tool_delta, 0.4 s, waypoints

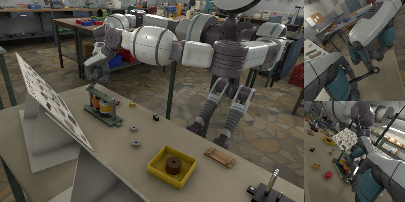R -236 391 999, -1 94 -33, -2 -33 -94, 0, tips 30 55 100, 26 61 154, 8 55 93. L -235 406 922, 3 100 2, 99 -3 -13, 0, tips 26 -43 133, 28 -71 135, 8 -56 78. Base. Camera 514, 3 47 88, 100 -7 0

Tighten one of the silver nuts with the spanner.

R539508503500493520500t499500499i500497499m500500501 L496517500499501529500t502490496i501507497m500500500 B500500500
